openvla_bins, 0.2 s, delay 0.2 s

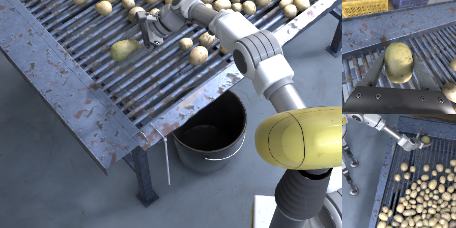R -140 -172 1611, -74 44 51, -20 -87 45, 62. Camera 2154, -3 -50 -87

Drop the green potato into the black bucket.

132 128 126 128 129 129 167
